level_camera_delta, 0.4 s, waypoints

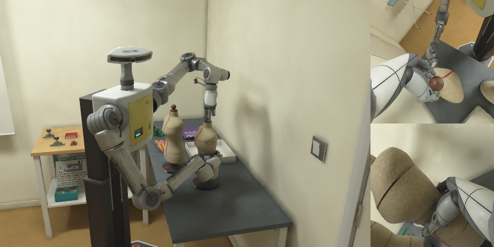R 130 786 1669, -34 7 94, 94 1 34, 96, tips 9 -10 133, 24 102 135, 6 103 135, -11 105 131. L 124 561 1676, 2 94 35, 6 -35 93, 46, tips 14 -20 134, 26 -82 135, 7 -82 135, -10 -44 72. Base. Camera 985, 0 34 94, 100 0 0

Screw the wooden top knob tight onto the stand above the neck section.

R500500500500500500478t500527504i500481500m500489499r500496501 L500500500500500500501t500500500i500500500m500500500r500500499 B500500500
